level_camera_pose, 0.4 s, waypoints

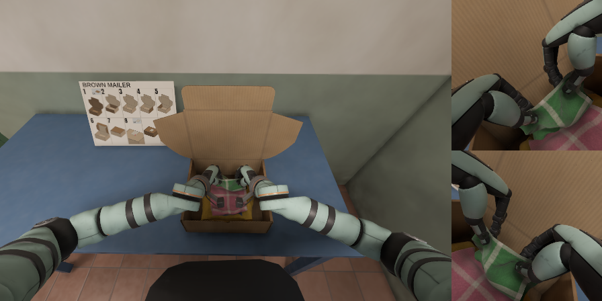R 45 576 345, -32 92 23, -11 -28 95, 0, tips 13 34 103, 17 47 104, 4 47 104. L -19 576 346, 33 92 22, -13 28 -95, 0, tips 10 -33 105, 14 -44 106, 4 -47 104. Base. Head -2 49. Camera 701, 0 77 64, 100 0 0
R511644336468592523489472595000t500500500i500500500m500500500 L495644336533592522487528405000t500500500i500500500m500500500 B500500500 E500500

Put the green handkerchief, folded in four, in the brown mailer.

R511648331468593517489479597000t501509496i500494497m500498499 L495648331532593516486521403000t505482493i502514495m500502499 E500499
